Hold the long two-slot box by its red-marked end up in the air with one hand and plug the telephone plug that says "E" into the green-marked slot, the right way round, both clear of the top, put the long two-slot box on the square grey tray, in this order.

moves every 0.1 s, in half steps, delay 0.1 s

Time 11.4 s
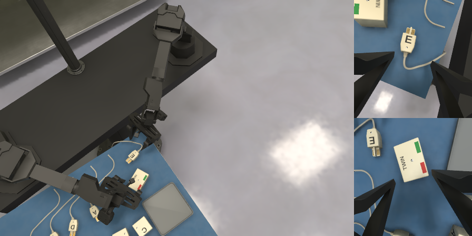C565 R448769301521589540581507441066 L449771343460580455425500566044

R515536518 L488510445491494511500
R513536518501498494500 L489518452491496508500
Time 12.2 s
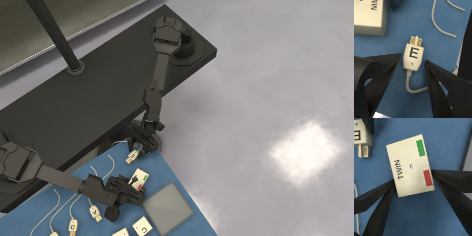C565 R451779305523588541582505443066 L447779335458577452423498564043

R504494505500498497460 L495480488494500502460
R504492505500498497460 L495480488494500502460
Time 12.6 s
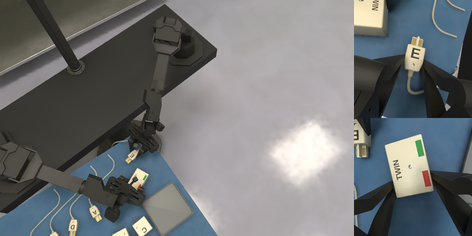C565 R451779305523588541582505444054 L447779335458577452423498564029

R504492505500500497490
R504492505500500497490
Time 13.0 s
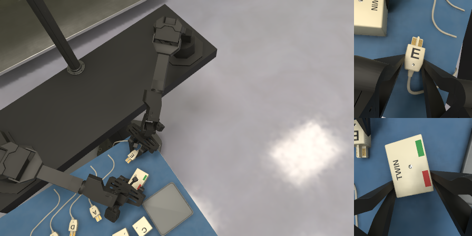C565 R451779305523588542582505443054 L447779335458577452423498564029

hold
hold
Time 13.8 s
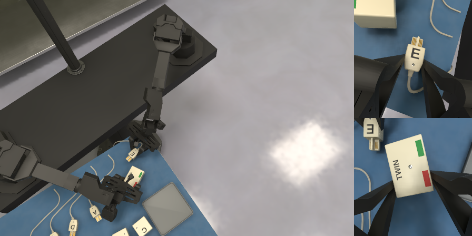C565 R445771307516588544590505456054 L449773337457577453424497565029

R454418533500428487500 L515402521491528502500
R457428536498426486500 L511408519491530502500
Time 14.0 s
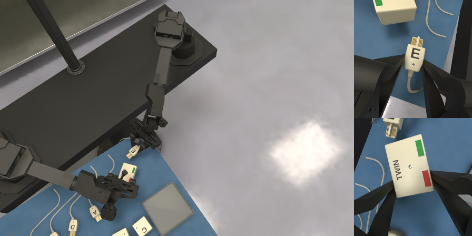C565 R441767308510588547595505470054 L450769338455577455427498569029

R460434539498426486500 L503410516491532502500
R464440541497428487500 L495412509490534503500
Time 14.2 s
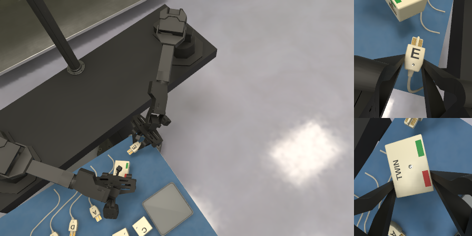C565 R436764312500587549600503496054 L451765341451578461436498576029

R469446541498434488500 L482416500490528503500
R477452541498442488500 L471426493490522503500
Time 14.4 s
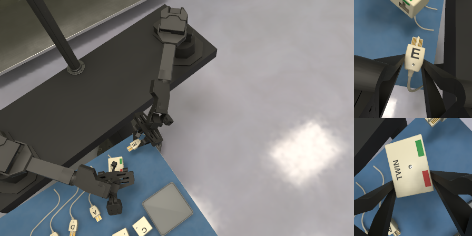C565 R433762315491587548599502516054 L451762343447578466443498582029

R490456537498458488500 L468440487
R500460534499474490500 L468458487493508501500
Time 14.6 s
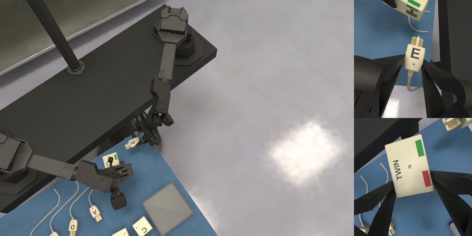C565 R431761318485587547596501529054 L450759342445577467447498585029

R506462523498488491500
hold
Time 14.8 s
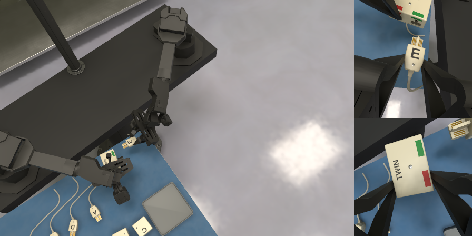C565 R430760321481587546592500538054 L447756342444577468449499586029

hold
hold
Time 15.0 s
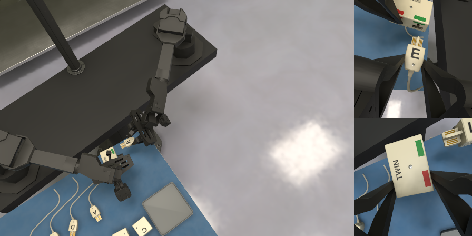C565 R430760322481587546592500539054 L446756342444577468450499586029

hold
hold
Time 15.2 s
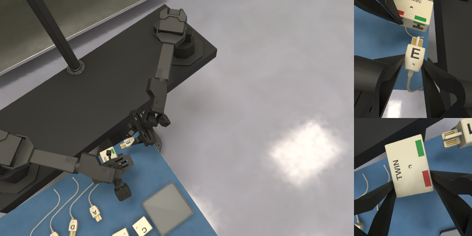C565 R430760322481587546592500539054 L446756342444577468450499586029

L491486489497500503500
L484490484498502504500
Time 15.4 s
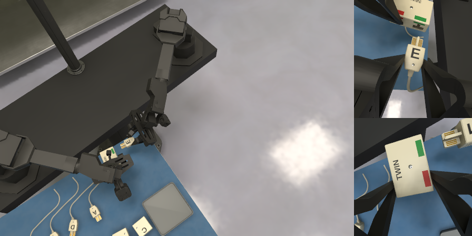C565 R430760322481587546592500539054 L446756342444577468450499586029

L475494479498502507500
L468492477498502507500
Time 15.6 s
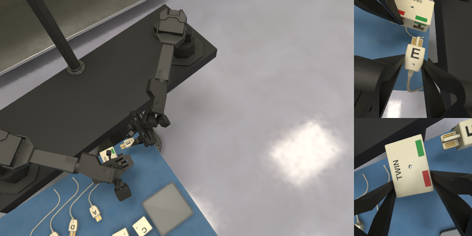C565 R430760322481587546592500539054 L446757341444577469450499586029

L469486479
L473482483
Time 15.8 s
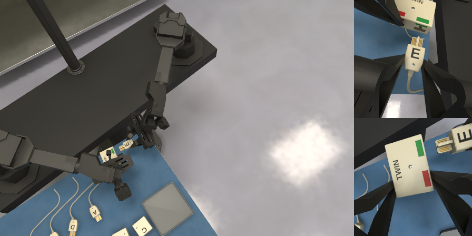C565 R430760322481587546592500539054 L444758339443576469450498587029

hold
hold
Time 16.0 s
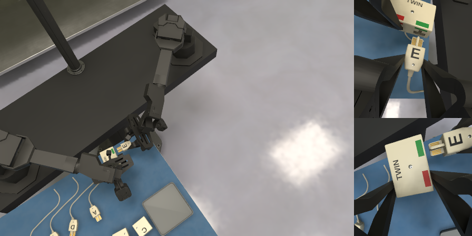C565 R430760322481587546592500539054 L442758338442576470450497587029

hold
hold
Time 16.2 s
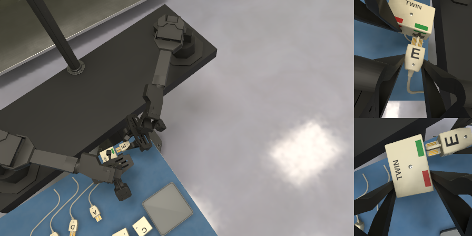C565 R430760322481587546592500539054 L442758338442576469450497587029

L494480492496502501500
L492478491
L489478491
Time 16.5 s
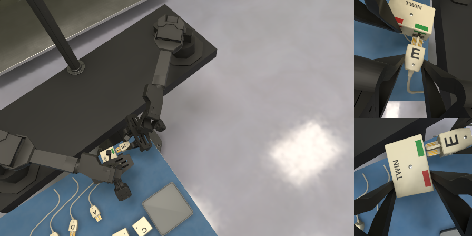C565 R430760322481587545592500539054 L441758338442576470451497587029

L488478489
L484478490
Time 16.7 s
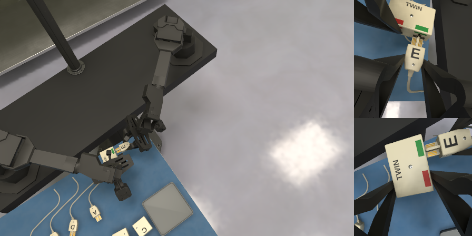C565 R430760322481587545592500539054 L441758337442576470451497587029

L483478489
hold
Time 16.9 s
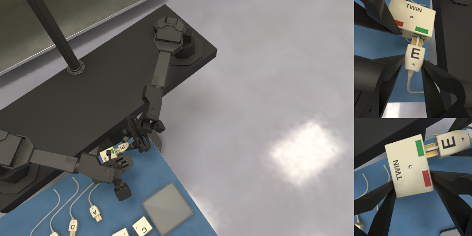C565 R430760322481587545592500539054 L441758337442576470451497587029

hold
hold
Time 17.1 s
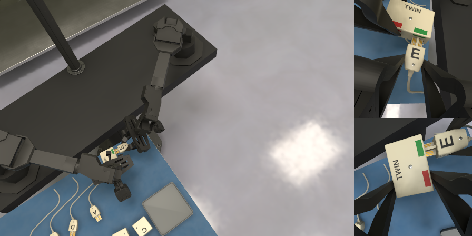C565 R430760322481587545592500539054 L440758336442576470451497587029

hold
R511470507499500490500 L482478494497502503500
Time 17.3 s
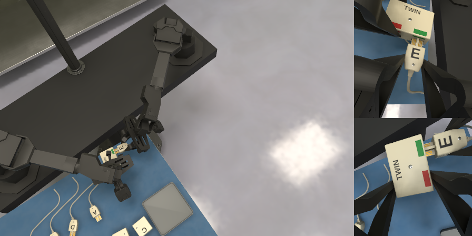C565 R430760322481587545592500539054 L439758337442576470451497587029

R515470508499502490500 L469474494495504504500
R520470515500502487500 L453474497
